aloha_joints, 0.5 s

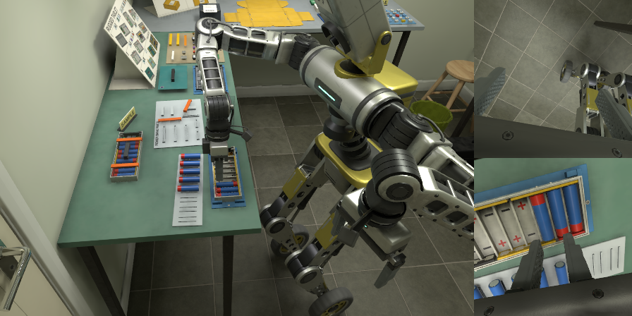R joints 100 31 -109 111 -88 62 97, 401 -51 886, 6 20 -98, 30 93 21, 26. L joints 109 89 -80 118 -75 116 -144, 300 400 1060, 0 0 -100, 6 -100 0, 110. Torso joints 374. Base. Camera 658 625 1623, -31 -66 -68, -92 40 2
[1.911, 1.553, -1.399, 2.053, -1.313, 2.021, -2.520, 1.00, 1.747, 0.544, -1.905, 1.940, -1.536, 1.081, 1.686, 0.23, 0.374, 0.000, 0.000, 0.000]

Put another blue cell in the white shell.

[1.912, 1.553, -1.397, 2.052, -1.311, 2.023, -2.520, 1.00, 1.717, 0.346, -1.916, 1.439, -1.386, 1.300, 1.391, 0.23, 0.373, 0.000, 0.000, 0.000]
